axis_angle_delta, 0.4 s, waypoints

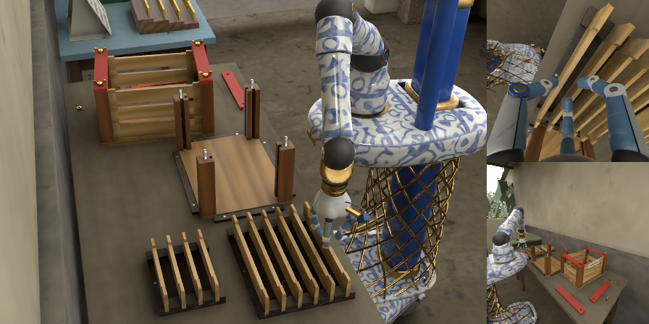R 318 416 877, 1 0 -100, 100 0 1, 35, tips 0 -26 146, 22 13 146, -22 13 146. Base. Camera 818 1474 1953, -21 -78 -59, -97 26 0

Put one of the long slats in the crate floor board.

position: -0.1 -2.6 -4.5; rotation: -0.47 0.65 -0.60 0.2; gripper: 3.6; thumb: 0.0 0.0 0.0; index: 0.0 0.0 0.0; middle: 0.0 0.0 0.0
